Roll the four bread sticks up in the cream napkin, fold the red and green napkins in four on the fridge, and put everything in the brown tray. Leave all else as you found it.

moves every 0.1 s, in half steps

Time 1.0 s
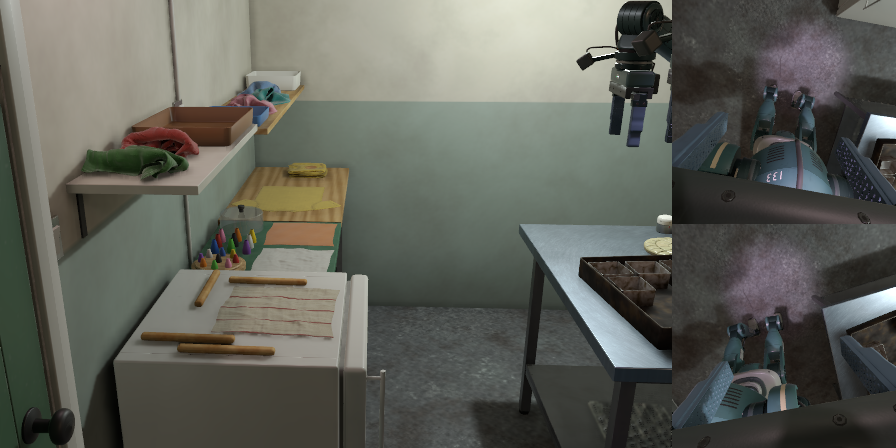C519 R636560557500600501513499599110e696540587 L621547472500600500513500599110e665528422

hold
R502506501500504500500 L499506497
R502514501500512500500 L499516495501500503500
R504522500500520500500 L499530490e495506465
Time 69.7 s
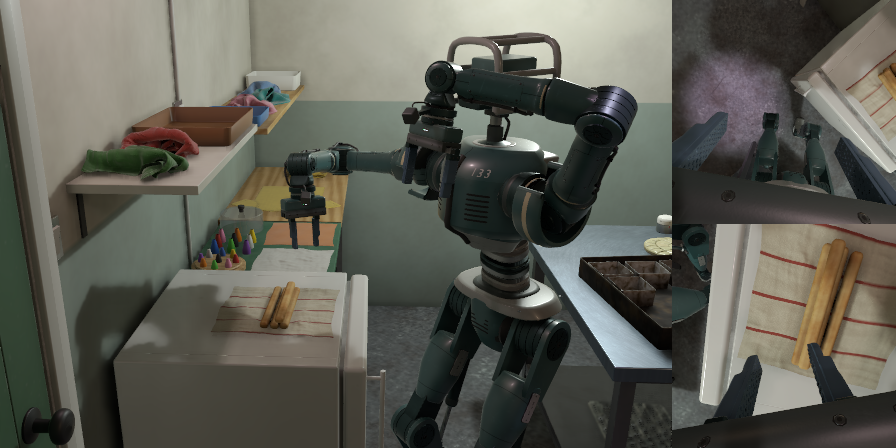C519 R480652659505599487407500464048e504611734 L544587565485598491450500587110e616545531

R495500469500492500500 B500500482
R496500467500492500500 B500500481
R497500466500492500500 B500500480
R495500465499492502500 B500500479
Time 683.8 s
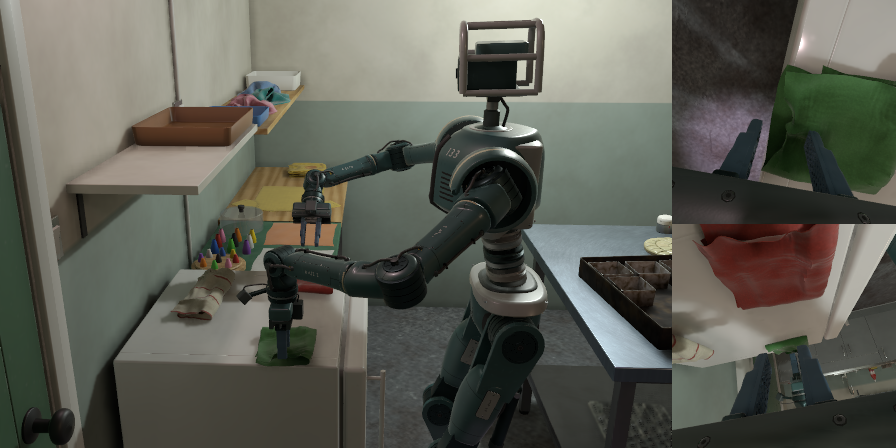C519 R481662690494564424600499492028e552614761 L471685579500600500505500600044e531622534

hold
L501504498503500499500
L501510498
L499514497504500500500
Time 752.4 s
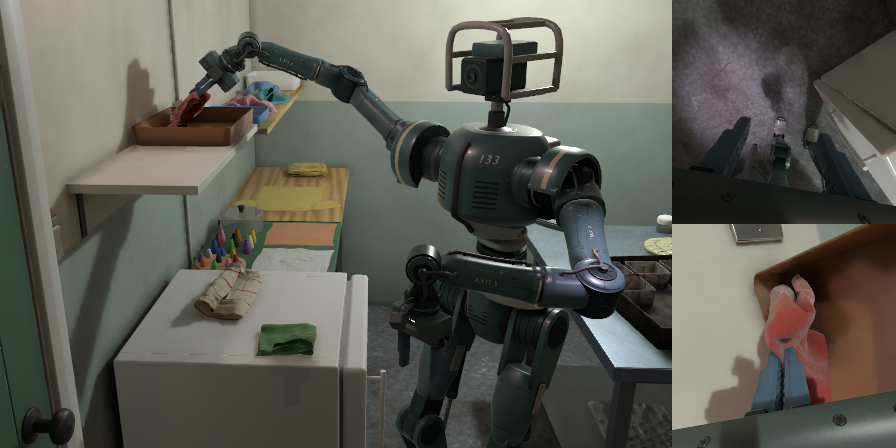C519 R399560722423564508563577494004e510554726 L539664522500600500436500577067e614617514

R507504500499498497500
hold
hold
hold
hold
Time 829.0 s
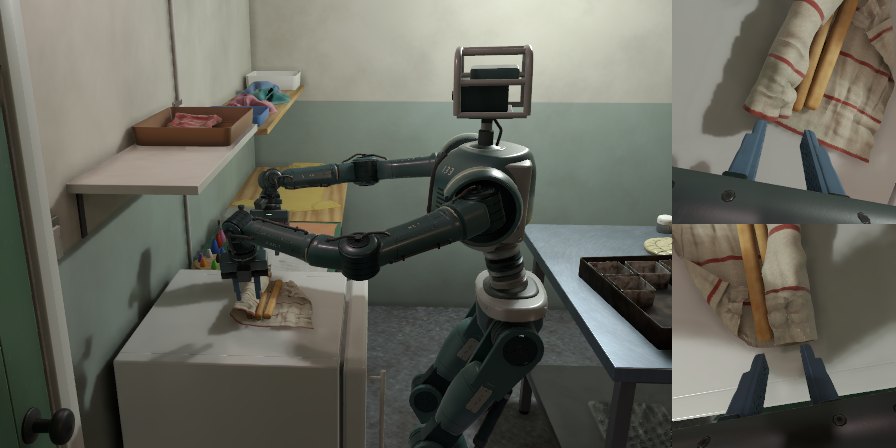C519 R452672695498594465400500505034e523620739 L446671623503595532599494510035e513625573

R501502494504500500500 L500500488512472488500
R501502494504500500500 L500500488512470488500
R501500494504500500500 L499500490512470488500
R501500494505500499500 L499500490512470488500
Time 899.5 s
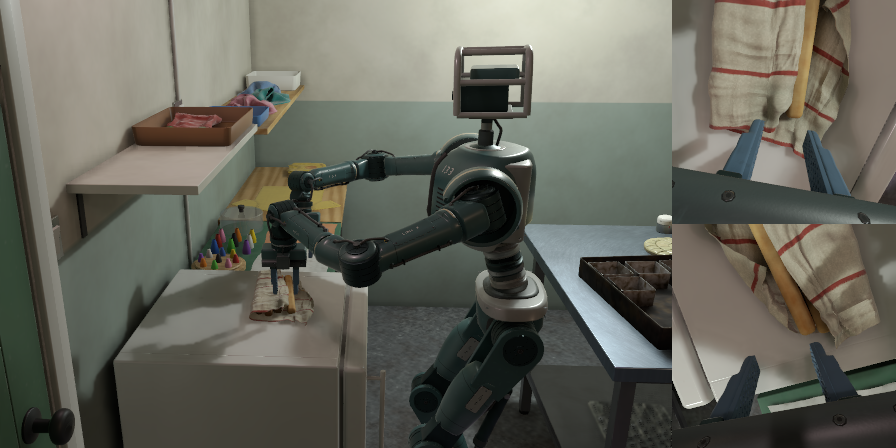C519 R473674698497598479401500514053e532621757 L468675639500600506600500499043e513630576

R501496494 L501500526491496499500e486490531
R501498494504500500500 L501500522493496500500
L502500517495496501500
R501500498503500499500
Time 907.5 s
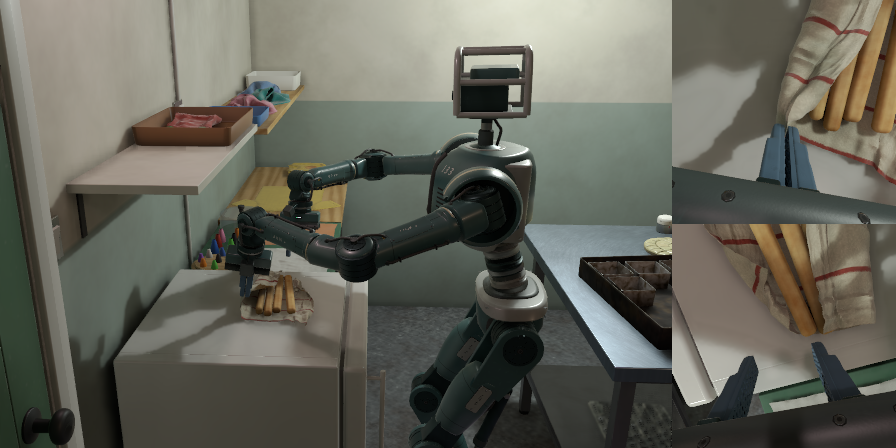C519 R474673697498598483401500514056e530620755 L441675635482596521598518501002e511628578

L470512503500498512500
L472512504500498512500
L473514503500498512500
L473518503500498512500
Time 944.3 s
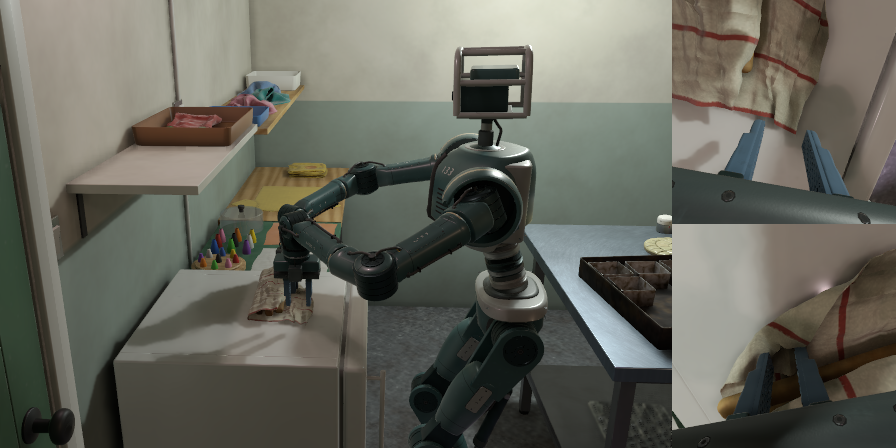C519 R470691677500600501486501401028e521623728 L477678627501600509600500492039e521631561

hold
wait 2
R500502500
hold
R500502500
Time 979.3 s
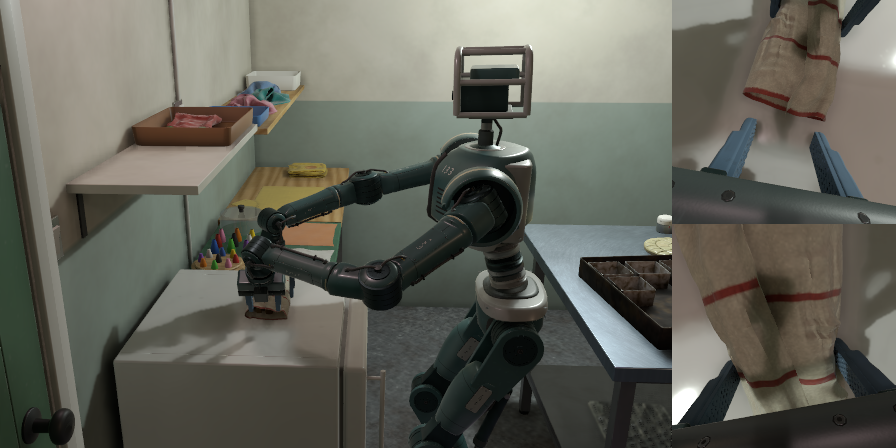C519 R456691666498600500400498498088e522623702 L456679623499587550600500502056e523636561

R500500500500500500497
hold
hold
hold
R500500500500500500497
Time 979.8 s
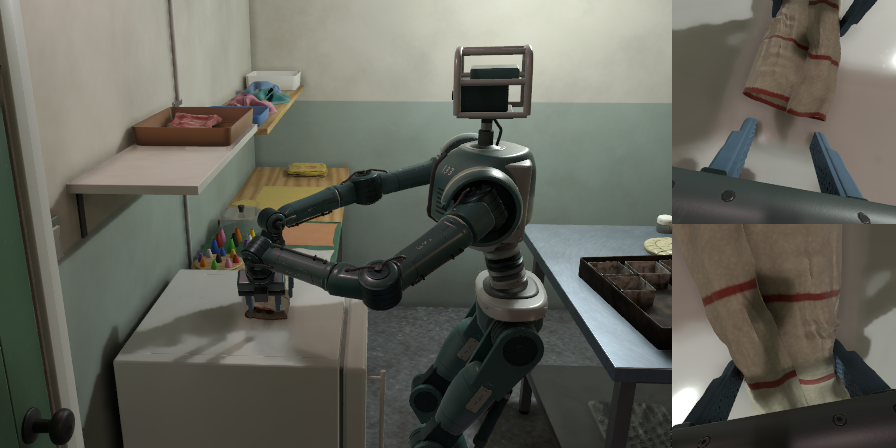C519 R456691666498600500400498498085e522623702 L456679623499587550600500502056e523636561

hold
R500500500500500500497
hold
hold
hold
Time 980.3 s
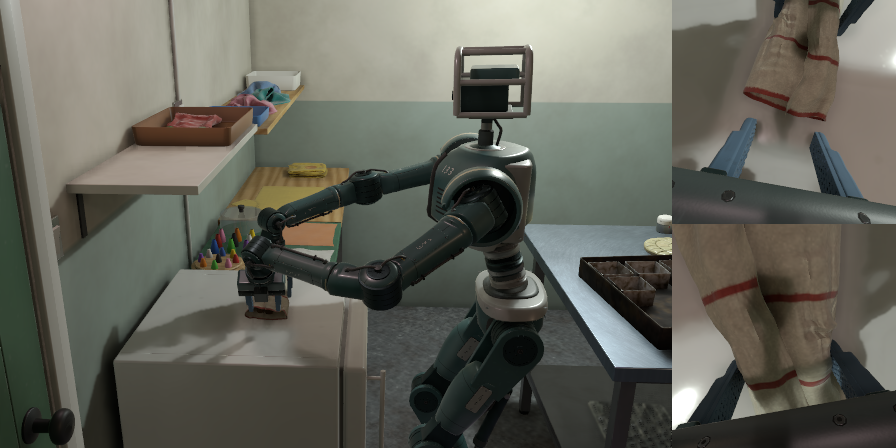C519 R456691666498600500400498498079e522623702 L456679623499587550600500502056e523636561

R502500501500500500497
hold
R500502500500500500497
R500502500500500500490
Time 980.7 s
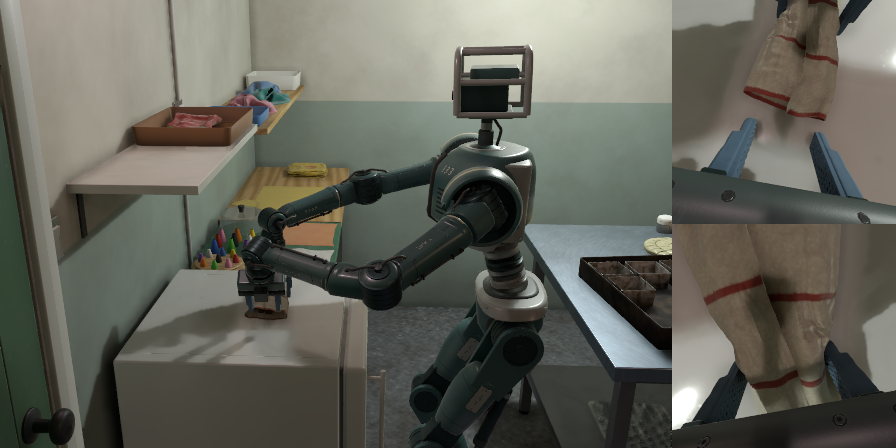C519 R456691666498600500400498498073e522623702 L456679623499587550600500502056e523636561

R501502498500498500497
hold
hold
hold
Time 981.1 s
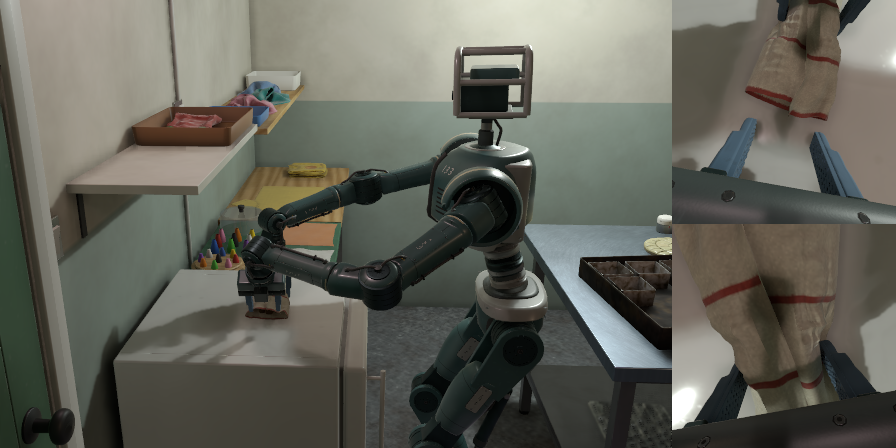C519 R456691666498600500400498497070e522623702 L456679623499587550600500502056e523636561

R502500501501502498497
hold
R500500500500500500497
hold
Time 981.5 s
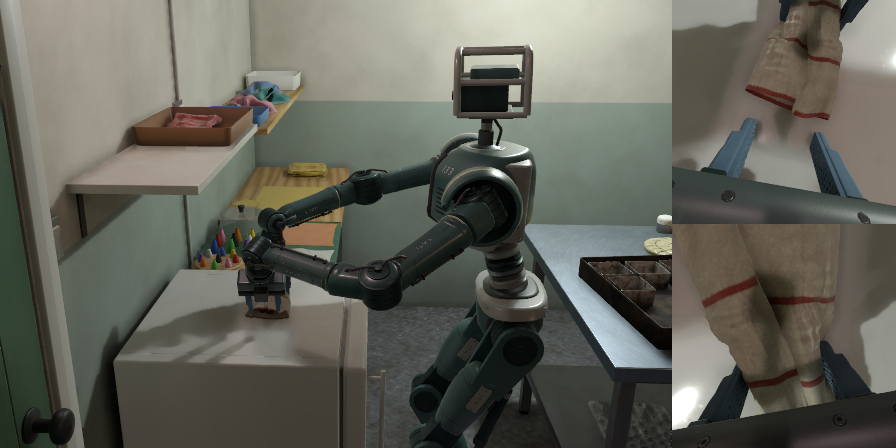C519 R456691666498600500400498498066e522623702 L456679623499587550600500502056e523636561

R500500500
hold
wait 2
R500500500500500500505
R501496498
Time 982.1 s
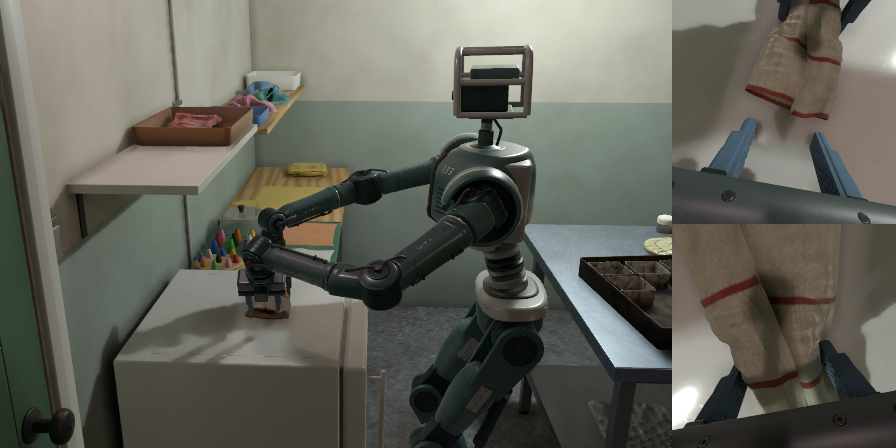C519 R456691666498600500400498498071e522623702 L456679623499587550600500502056e523636561

R502492501
R502488501
R500488500
R500486500
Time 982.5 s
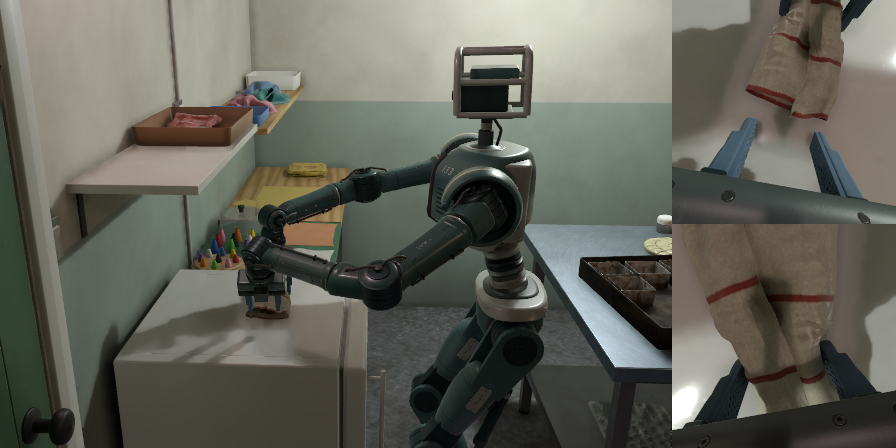C519 R457688666498600500400498498071e521622704 L456679623499587550600500502056e523636561

R500486500
R500486500500500500497
R500490500500500500496
R500494500
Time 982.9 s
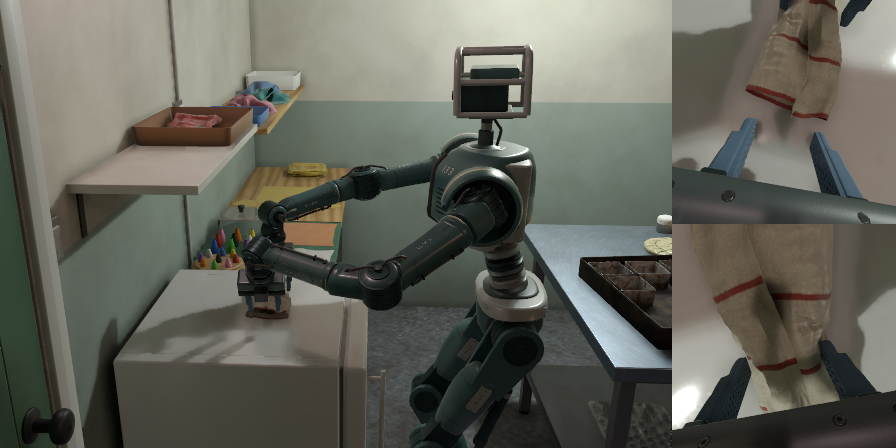C519 R457686666498600500400498498071e521621705 L456679623499587550600500502056e523636561

R504498500499500497500
R509500501
R512502500
R512502500501500498497
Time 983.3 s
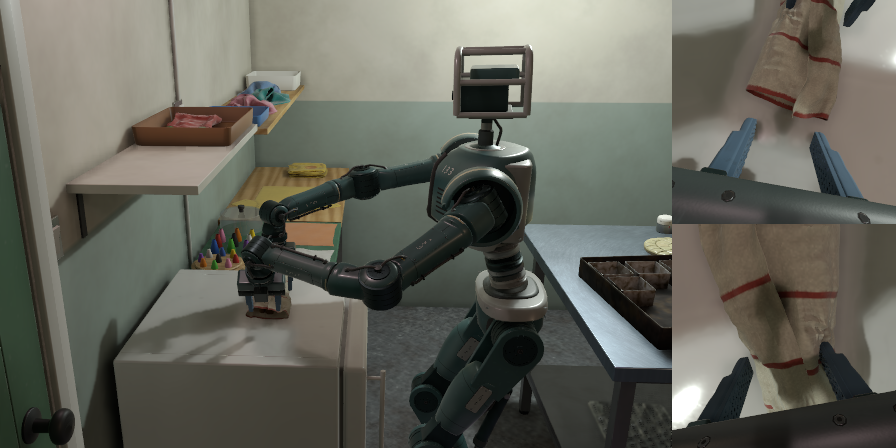C519 R458686666499600500400499498064e520621707 L456679623499587550600500502056e523636561

R507502500
R503502499500500500497
hold
R500502500500500500497
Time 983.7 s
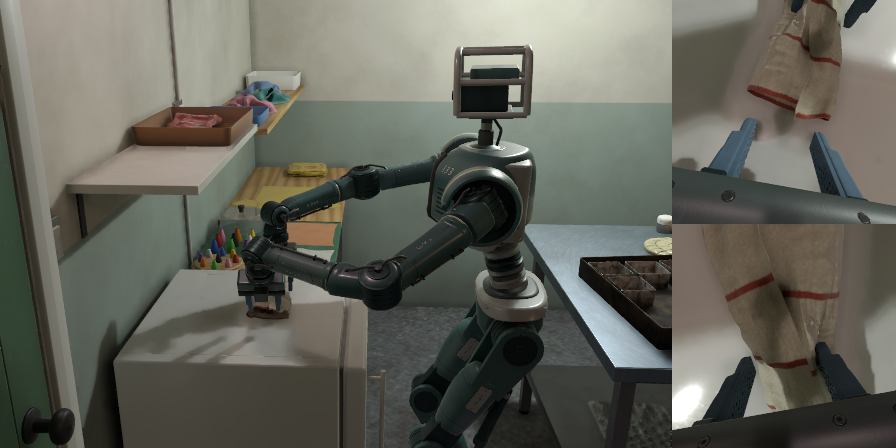C519 R459686666500600500400500498058e520621708 L456679623499587550600500502056e523636561

hold
R500500500500500500497
hold
R500500500500500500497
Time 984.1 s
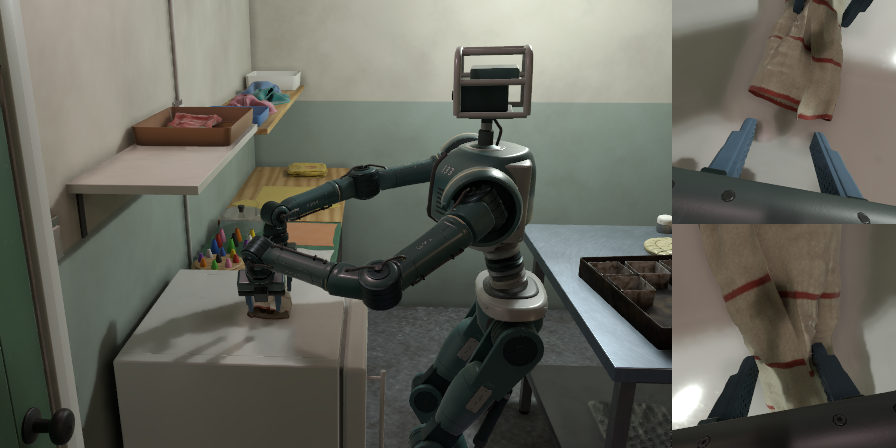C519 R459686666500600500400500498052e520621708 L456679623499587550600500502056e523636561

hold
R500500500500500500497
hold
R500500500500500500497
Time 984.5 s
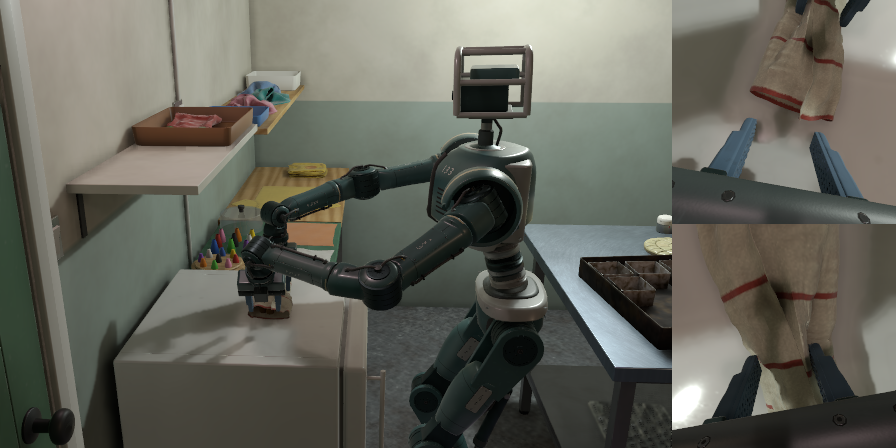C519 R459686666500600500400500498046e520621708 L456679623499587550600500502056e523636561

hold
R502500501501500498497
hold
R500500500500500500497
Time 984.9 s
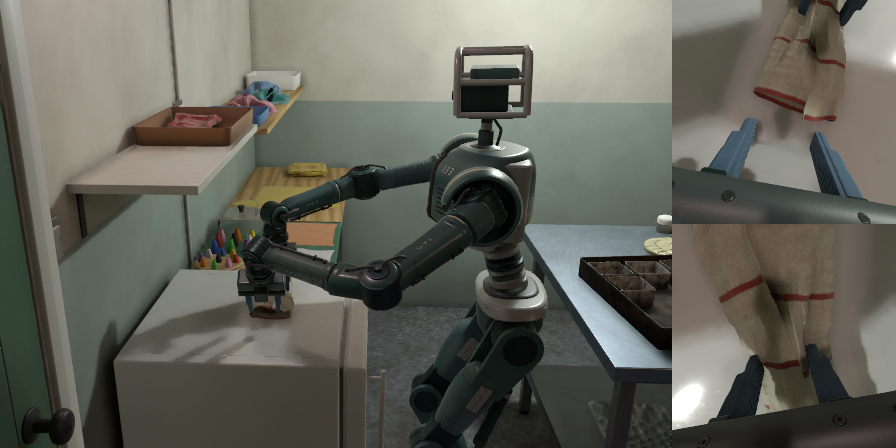C519 R459686666500600501400500498040e520621707 L456679623499587550600500502056e523636561

hold
R500502500500500500497
hold
R500500500498500499497
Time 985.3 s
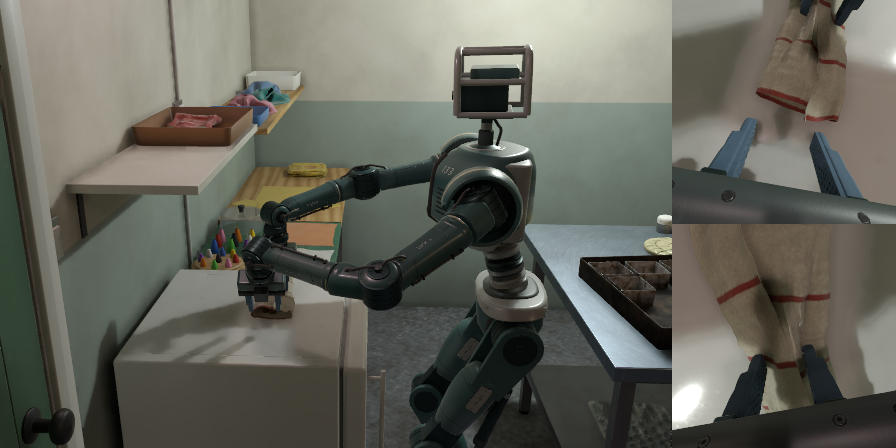C519 R459686666500600500400500498034e520621707 L456679623499587550600500502056e523636561

hold
R500502500500500500497
hold
hold
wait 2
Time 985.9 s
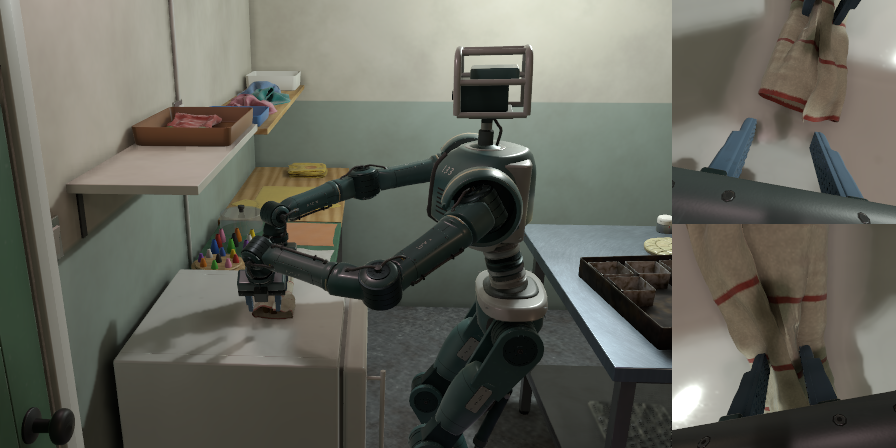C519 R459686666500600500400500498031e520621707 L456679623499587550600500502056e523636561

hold
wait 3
R500500500500500500497
hold
R500500500500500500497
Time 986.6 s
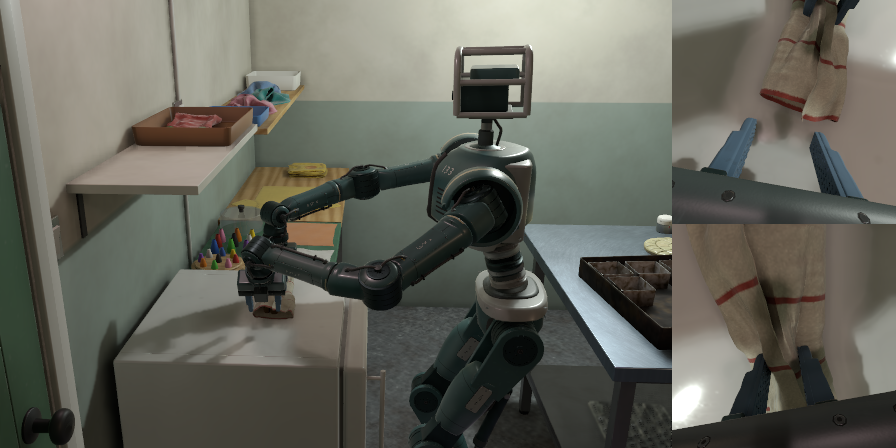C519 R459686666500600500400500498026e520621708 L456679623499587550600500502056e523636561

hold
R500500500500500500497
hold
hold
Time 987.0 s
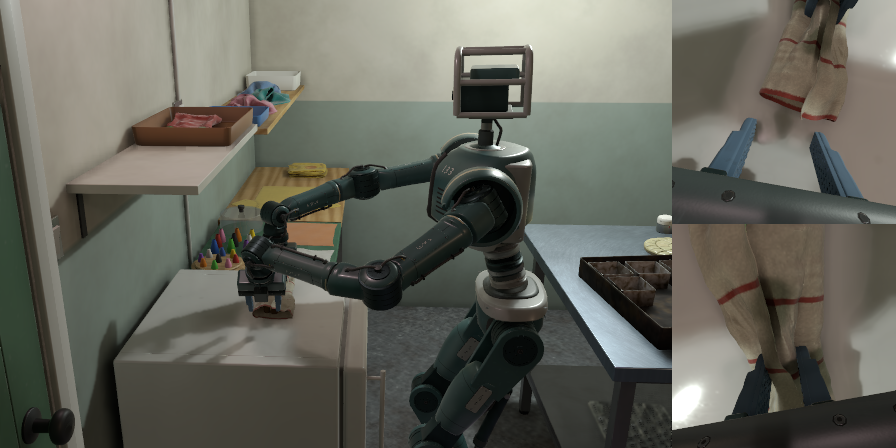C519 R459686666500600500400500498025e520621708 L456679623499587550600500502056e523636561

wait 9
R500500500
R500498500
R500496500
R500494500
R500494500
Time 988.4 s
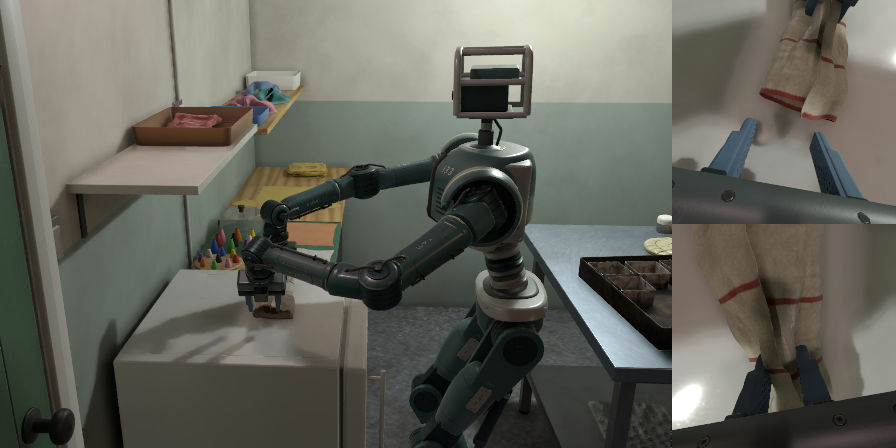C519 R459685666500600500400500498025e520621708 L456679623499587550600500502056e523636561

R500496500
R500496500
R500494500
R500494500
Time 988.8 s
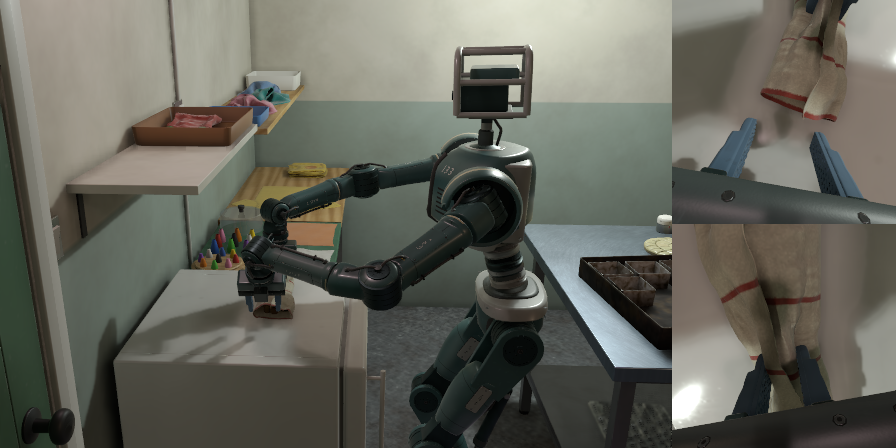C519 R459684666500600500400500498025e520620708 L456679623499587550600500502056e523636561

R500496500
R500496500
R500494500
R500494500
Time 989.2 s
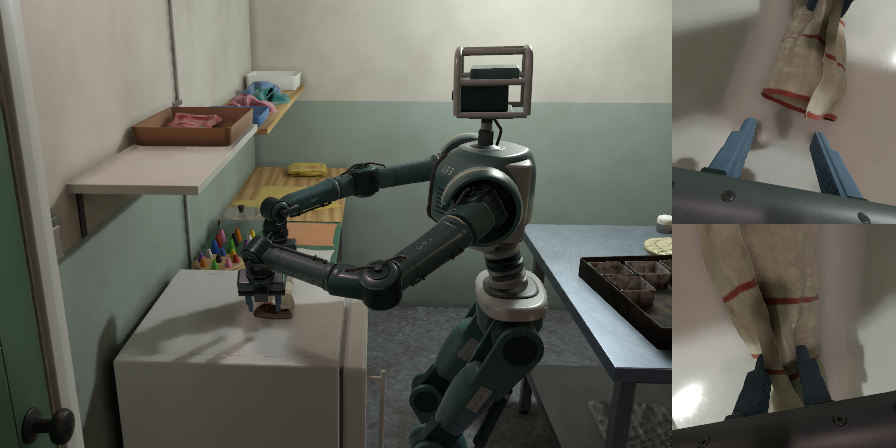C519 R459683666500600500400500498025e520620708 L456679623499587550600500502056e523636561

R500496500
R500496500
R500496500
R500496500
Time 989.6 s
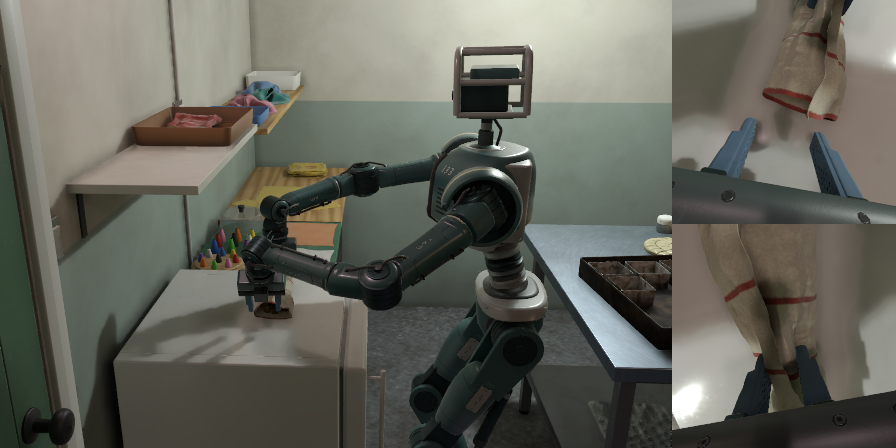C519 R459682666500600500400500498025e520619709 L456679623499587550600500502056e523636561

hold
hold
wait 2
R502498501
R502496501
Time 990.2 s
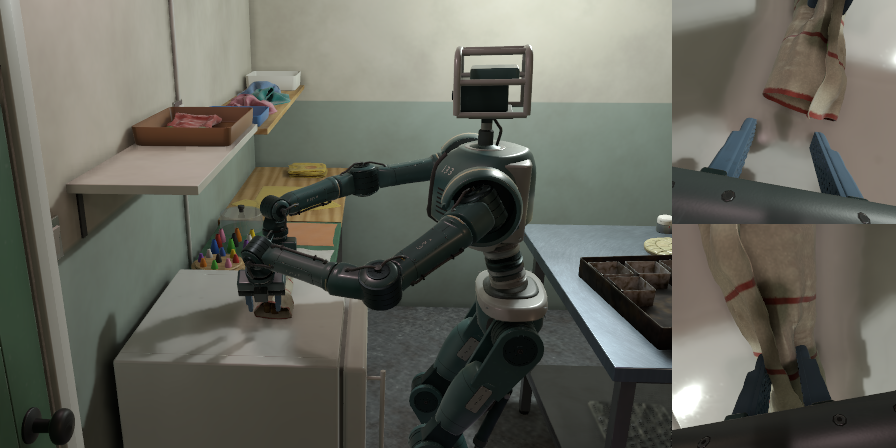C519 R459682666500600500400500498025e520619709 L456679623499587550600500502056e523636561

R500494500
hold
R500496500
R500496500
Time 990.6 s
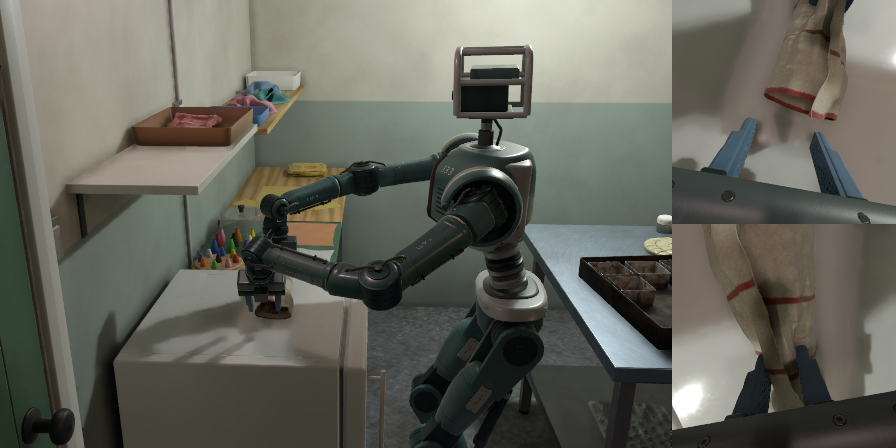C519 R459681666500600500400500498025e520619709 L456679623499587550600500502056e523636561

R500494500
hold
R500496500
R500496500
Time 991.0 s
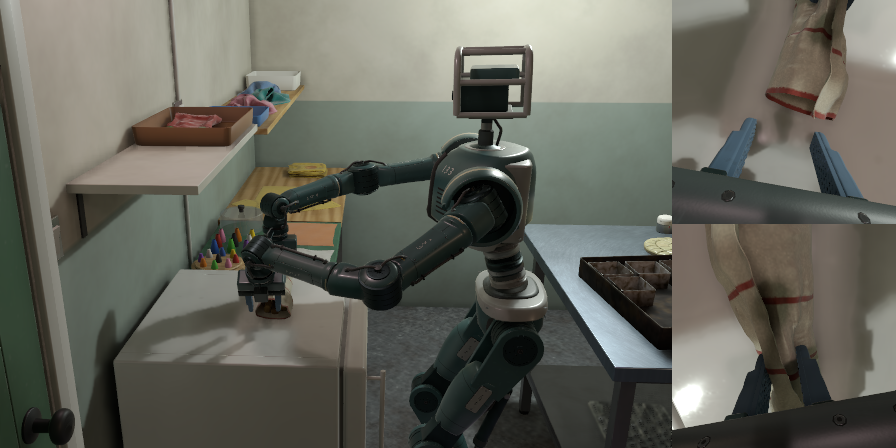C519 R459680666500600500400500498025e520618709 L456679623499587550600500502056e523636561

R500494500
R500494500
hold
R500496500
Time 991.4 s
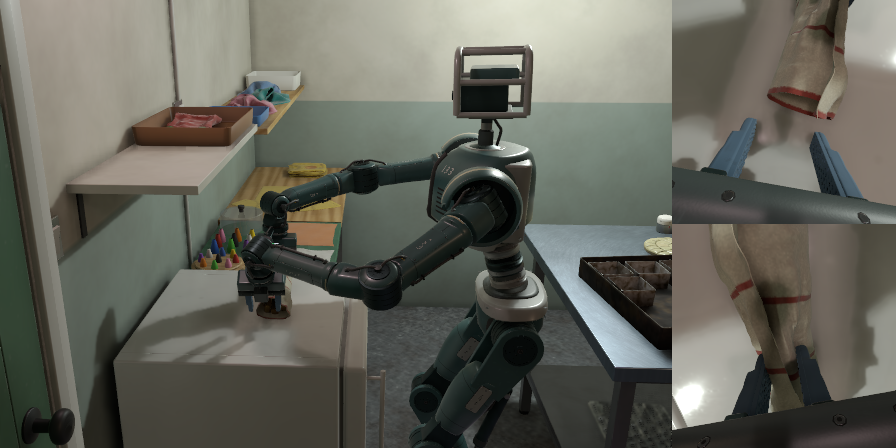C519 R459679666500600500400500498025e520618709 L456679623499587550600500502056e523636561

R500494500
R500494500
R500494500
hold
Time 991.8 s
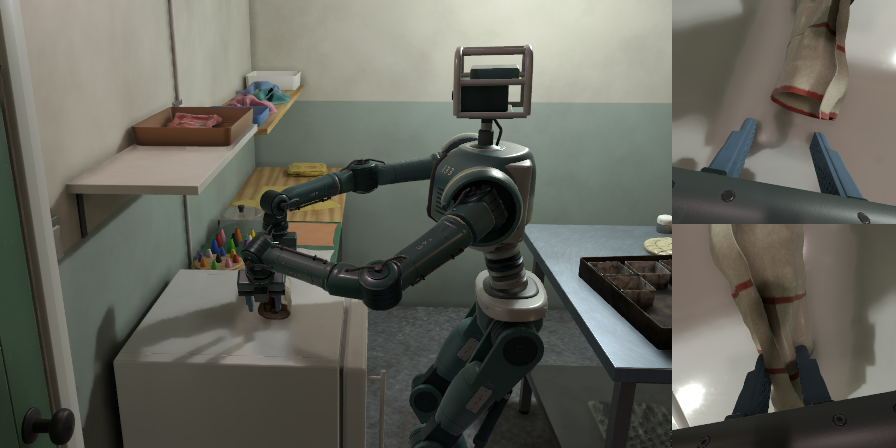C519 R459678666500600500400500498025e520617710 L456679623499587550600500502056e523636561

R500496500
R500494500
R500494500
R500494500
